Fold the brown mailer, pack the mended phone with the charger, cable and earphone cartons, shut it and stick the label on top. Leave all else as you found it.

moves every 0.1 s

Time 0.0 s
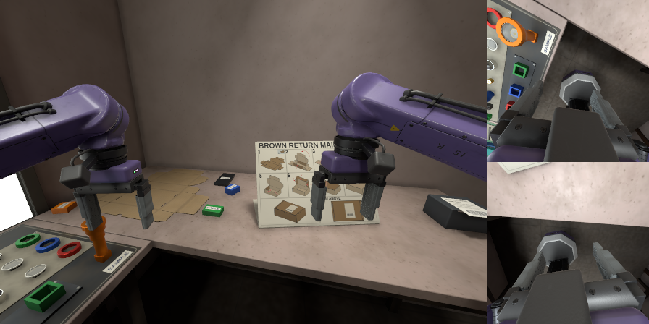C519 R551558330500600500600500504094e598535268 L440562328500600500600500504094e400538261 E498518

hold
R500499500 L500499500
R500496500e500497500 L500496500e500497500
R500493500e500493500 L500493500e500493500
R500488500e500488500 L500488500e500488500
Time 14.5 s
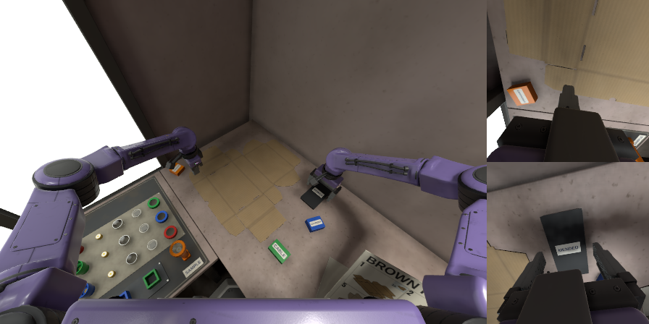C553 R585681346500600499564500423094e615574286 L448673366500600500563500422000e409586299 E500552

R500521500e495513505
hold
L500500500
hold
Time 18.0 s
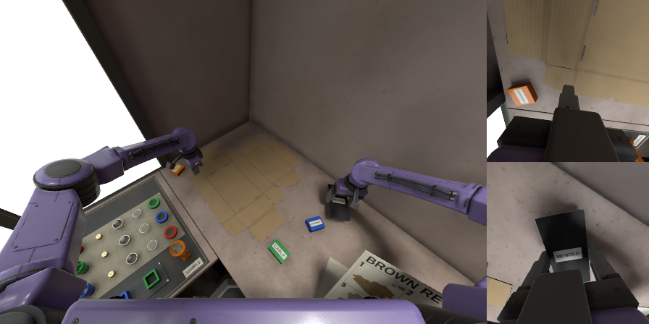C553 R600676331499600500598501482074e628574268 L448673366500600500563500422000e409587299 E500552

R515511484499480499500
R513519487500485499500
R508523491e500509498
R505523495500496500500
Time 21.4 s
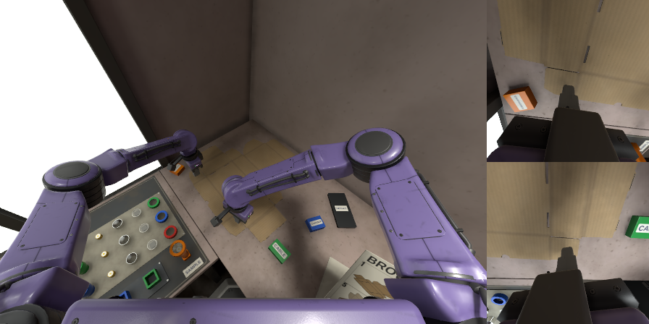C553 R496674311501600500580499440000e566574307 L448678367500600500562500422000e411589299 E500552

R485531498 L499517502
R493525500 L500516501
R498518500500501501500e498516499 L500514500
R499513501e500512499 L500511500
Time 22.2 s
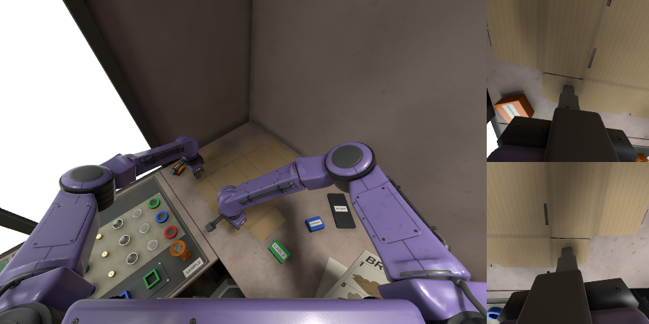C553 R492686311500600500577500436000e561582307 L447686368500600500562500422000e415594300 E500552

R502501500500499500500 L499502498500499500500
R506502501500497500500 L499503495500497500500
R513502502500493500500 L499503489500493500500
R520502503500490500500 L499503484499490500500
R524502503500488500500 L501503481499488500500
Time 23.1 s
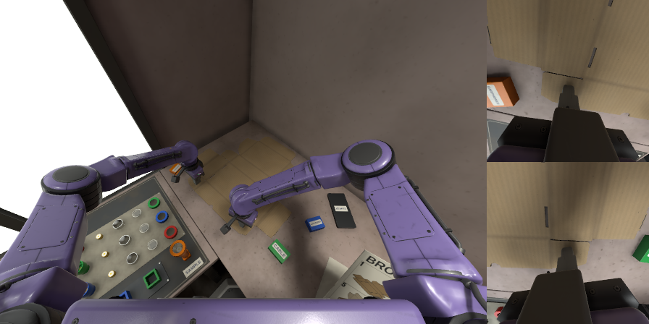C553 R502685312499600500587501451000e570580307 L448685360500600500575500434000e408591298 E500552

R509502500 L503503492
hold
hold
L501503498
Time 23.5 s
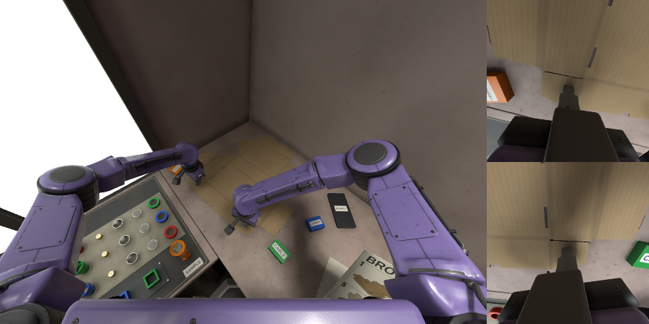C553 R504685312500600500588500453000e572580307 L449685359500600500577500436000e407591298 E500552

hold
R502502500
R506502500500499500500 L504503495500499500500
R511502498500497500500 L506503491500497500500
R518502494500496500500 L510503484500496499500
R523502489500494500500 L513503477499494499500
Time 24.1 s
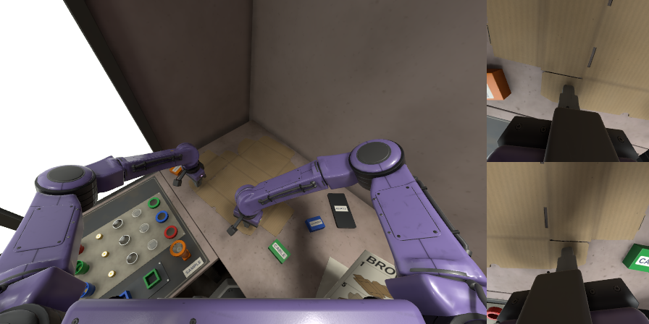C553 R507685311500600500589500455000e574580306 L450685357500600501578501437000e407590297 E500552

R525502487500493500500 L513503471499493499500
R526502487499491500500e520497496 L511503467499491500500
R525502492499489499500e522500495 L508503465499489500500
R526502497500486499500e523501494 L506503465499486500500
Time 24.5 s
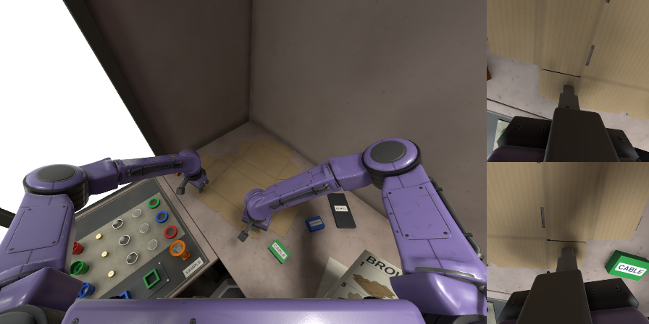C553 R513685308499600500592501462000e580578305 L453685349500600500582500443000e403587296 E500552

R528502505500484499500e523499495 L505503467500483500500e487498492
R529502512500482500500 L506503468499482500500e487498492
R530502518500481500500 L508503470499481500500
R530502520500481500500 L510503472499481500500
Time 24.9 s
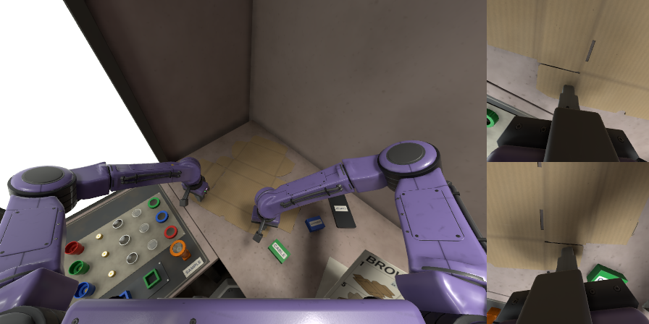C553 R523685310500600500598500481000e588577303 L455685339500600501592500461000e400586294 E500552

R531502521500483500500 L514503474499482500500
R531502519500484500500 L518503476500484500500
R529502516500487499500 L519503478500487499500
R525502512500489499500 L517503483499490499500
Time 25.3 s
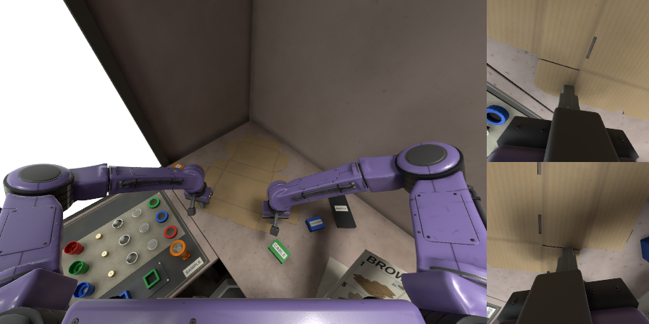C553 R532685316500600500600500499000e595576300 L460685331500600501598501478000e400584294 E500552

R517502508 L512503488499493499500
hold
R504502503500499500500
hold
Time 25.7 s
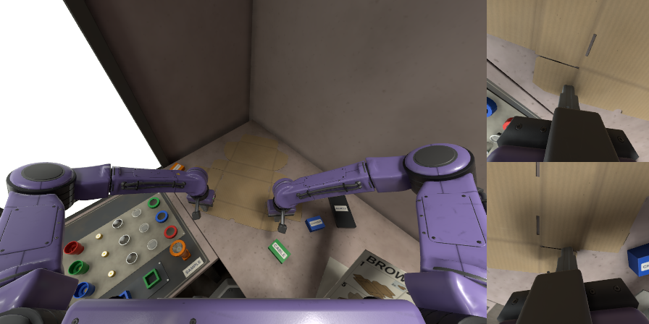C553 R536685317500600500600500505000e597575299 L462685328500600500599500484000e400584295 E500552

hold
L501503500
R502502502 L502503500
R505502505500498500500e505504497 L505503497500498500500
R511502508500496500500 L509503494500496500500
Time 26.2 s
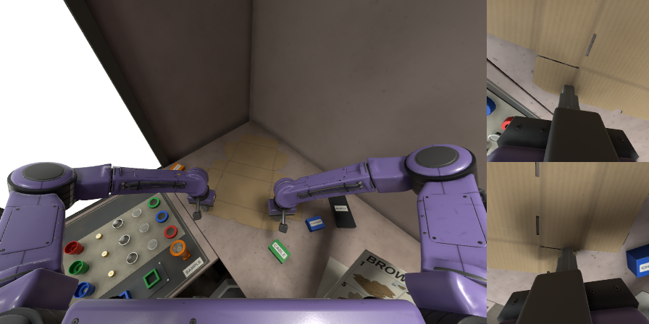C553 R537685318500600500600500506000e598575299 L463685328500600500599500485000e401584295 E500552

R518502512500492500500 L516503486500492500500e506504503
R524502514500489500500 L522503479500489500500e508506504
R525502511500488500500 L525503472500487500500
R524502506500488500500 L524503467499488500500
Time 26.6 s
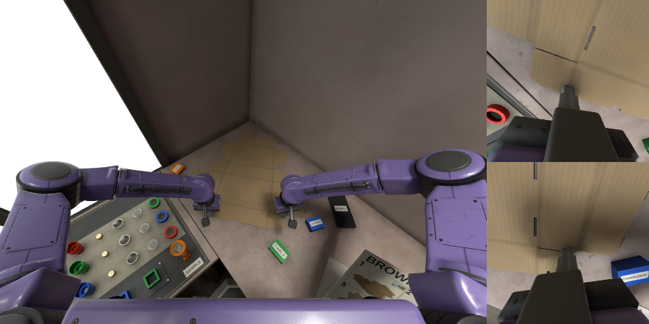C553 R543685321500600500598500517000e602576297 L469685322500600501600500496000e403585296 E500552

R522502501500489500500 L523503466500489500500
R520502497500490500500 L521503463500490500500
R518502493500491500500 L520503462500490500500e508505504
R516502490500491500500 L518503463499491500500
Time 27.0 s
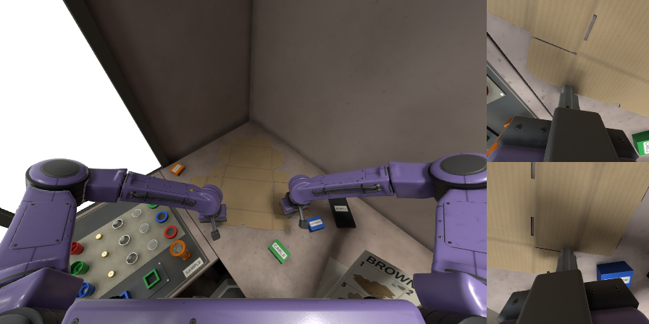C553 R549685320500600500596500528000e606575293 L476685311500600501600500508000e406585298 E500552

R512502490500493500500 L514503467499493500500
R509502491500495500500 L511503475499495500500
L507503484
hold
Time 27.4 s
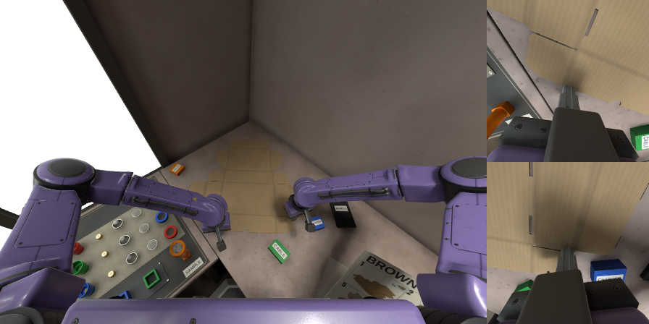C553 R552685318500600500594500533000e610575291 L479685303500600501599500513000e408586299 E500552

hold
hold
hold
R502496497500504500500 L491496504499502500500
R504490495500508500500 L480490510499504500500
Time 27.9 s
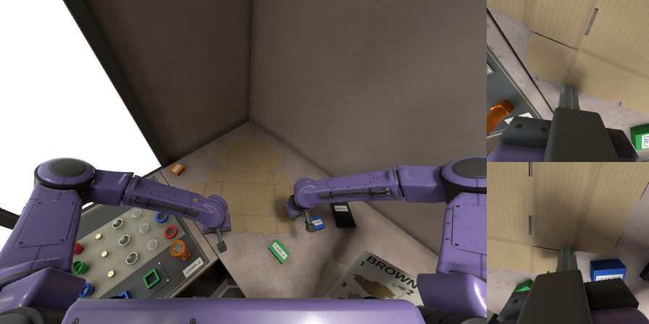C553 R553685317500600500594500533000e610575291 L479685302500600500599500513000e408586298 E500552

R506488493500514500500e510494492 L464489521500507500500e468488483
R507490491500518500500e511496491 L453491527500510499500e462489477
R508495488499522499500e510497490 L448496529500511499500e463492474
R509499489500523500500e510499491 L450499528500511500500e468495476
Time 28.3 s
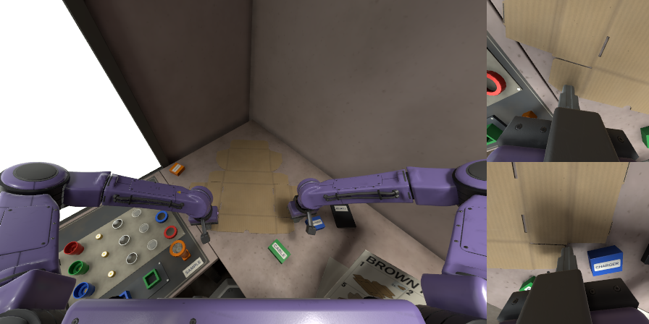C553 R555682315500600500599500516000e613573288 L466682310501600500600499504000e397582292 E500552

R508504490500520500500e506502494 L460504523500508501500
R507509492500515500500e503505497 L472509517500506501500
R504512494500509500500 L485512509
R502512497 L492512505
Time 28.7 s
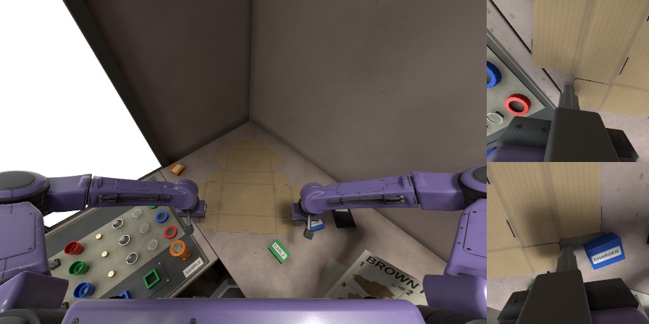C553 R557684312500600500600500498000e615574286 L455684316500600500600500496000e392582288 E500552

R500509499 L497509502
hold
hold
hold
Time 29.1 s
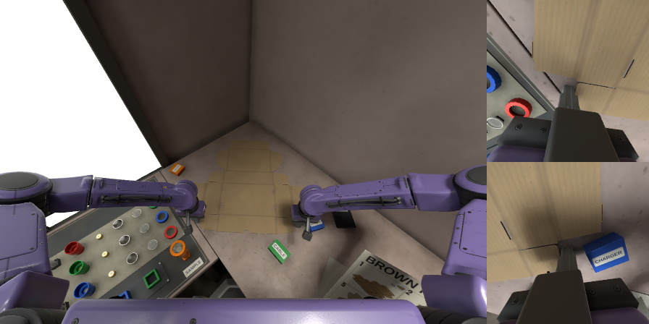C553 R557686312500600500600500496000e614575287 L455686316500600500600500496000e392583288 E500552

R495501500 L505502499
R491499500 L509500499
R490492500 L510493499
R492483501 L509484499
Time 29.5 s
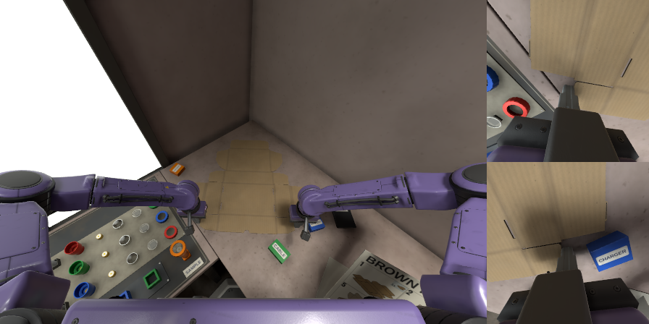C553 R555686312500600500600500496000e613575288 L456686316499600500600501496000e393583289 E500552

R492475501 L509476500
R489472500e502487497 L512472499e497487499
R486474500e501489498 L515473499e501490501
R487479500 L514479499
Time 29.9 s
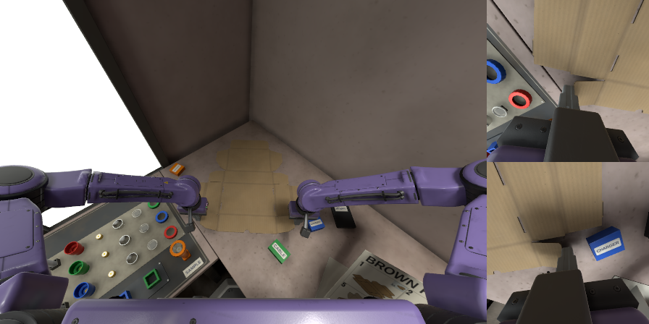C553 R553678312501600500600499496000e613571287 L458678316499600500600501496000e393579289 E500552

R500494500 L501494500
R514511500 L487511500
R518527499 L482526501
R514533499 L486533500
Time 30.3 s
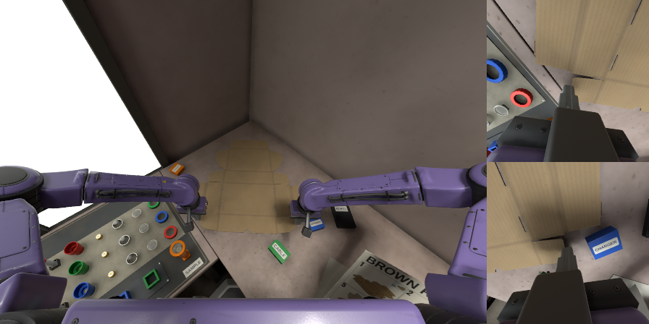C553 R554677312500600500600500496000e615571286 L457678316499600500600501496000e391579288 E500552

R503523500 L497524499
R494507500e495506505 L506508500e504507503
R489488500500500500500e497498502 L511488500
R486475500 L514475499
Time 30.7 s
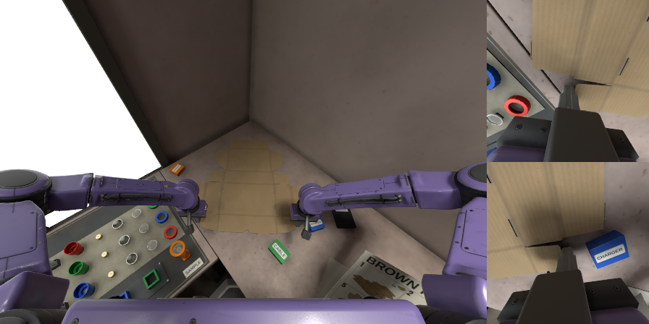C553 R555683311500600500600500496000e614573287 L456684316500600500600500496000e392582288 E500552

R481469501500500501500 L519468499500500498500
R475468501500500503500 L526468498500500496500
R468472501500500509500 L533472499500500491500
R464478502500500513500 L536478499499500487500
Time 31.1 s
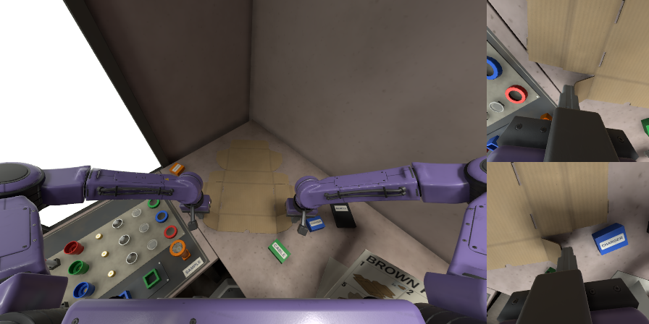C553 R550674312499600500600501496000e613568288 L462674316501600500600499496000e393577290 E500552

R472486502500500512500 L529486499499500488500
hold
R493496500
hold
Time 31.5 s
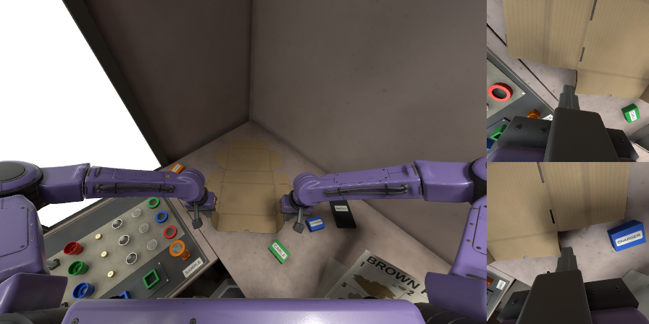C553 R542669312488599500599512496000e613568287 L470670315513599499599487496000e393577289 E500552

hold
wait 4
R500501499
hold
hold
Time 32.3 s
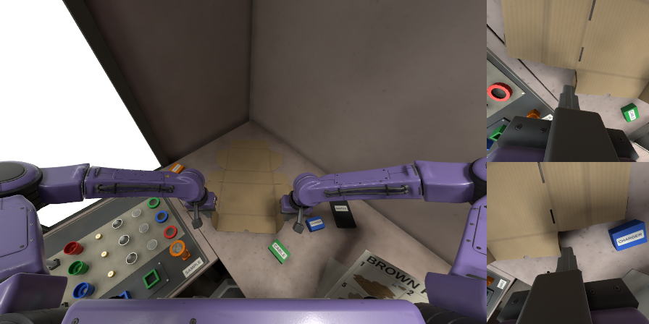C553 R542669312488599500599512496000e613568287 L470670315513599499599487496000e393577289 E500552

hold
R488501500501500506500e502507499 L512501499500500494500
R476503501501500512500e503513499 L524502499500500489500e499511499
R467507502501500517500e502519500 L533507499500500484500e499519498
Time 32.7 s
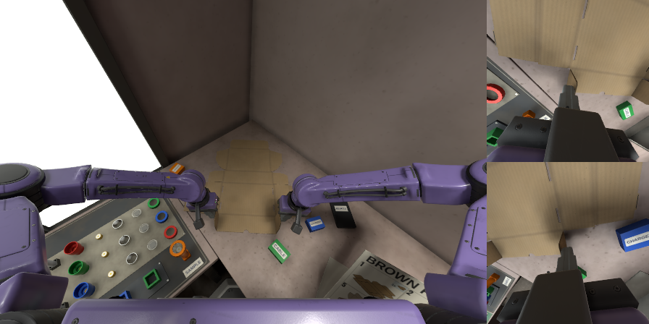C553 R537670312481598501598519496000e614570287 L474670315519598499598481496000e393578289 E500552

R464512502501500519500e501523502 L536511499499500481500
R465519502501500516500 L535519499499500483500
R467524502501500512500 L533524499499500487500
R473528501500500508500 L527528499
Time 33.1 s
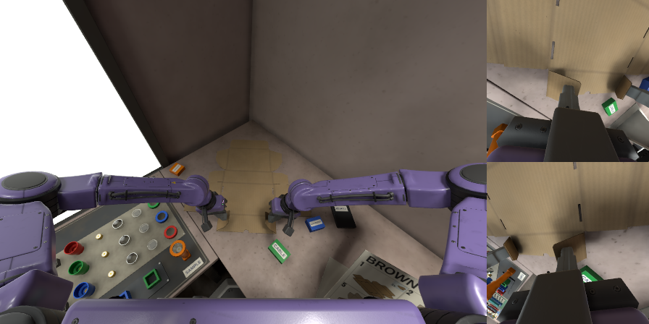C553 R527676313465594501594535496000e612577289 L485676315536593498593464496000e395586290 E500552

R479529500 L521529499
R487524500500500502500 L513524499
R493516500 L508516499
R496508500
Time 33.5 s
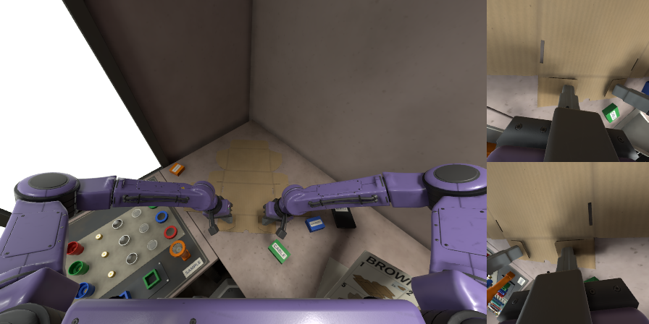C553 R523683313463593501593537496000e607582292 L489683315537593498593463496000e399590292 E500552

R499502500 L501502499
R504490499e508497494 L495490499
R512476499500500499500 L488477500500500500500
R525466499500500494500 L475467501500500505500e480479489
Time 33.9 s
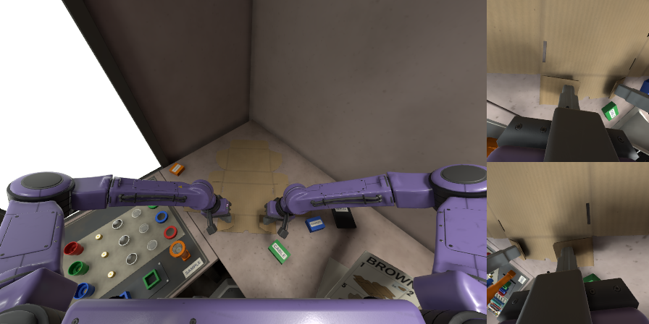C553 R524679313463593502593537496000e609581290 L487679314537593498593463496000e398589291 E500552

R534463498500500489500 L467464503501500511500e483474491
R532465496499500483500 L471472518501500517500e500474504
R524468495499500479500 L480481537501500520500e521478518
R515476493503501479500 L484492554500500519500e530485523
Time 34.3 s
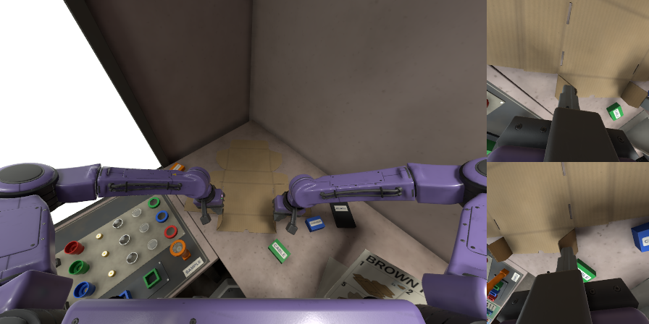C553 R533670312477597501597523496000e613571289 L479671320524597500597476496000e396581292 E500552

R509484492509501480523 L482498562500500517500e532492522
R504495490513501483500 L475504563500500512500e524499515
R502505491514501486532 L470508562501500509500e518505510
R500519496510501491500 L466511561501500506500e516510508
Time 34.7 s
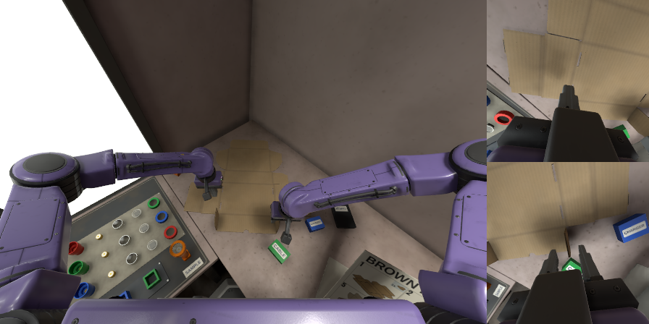C553 R535667309498599514600503496041e606565293 L471672341508600499600492496000e405580298 E500552

R500530501 L464514561501500505500e517514508
R500532505 L465514559501500505500e519516508
R500528505501500499500 L468513555501500505500
R500518503 L472510547
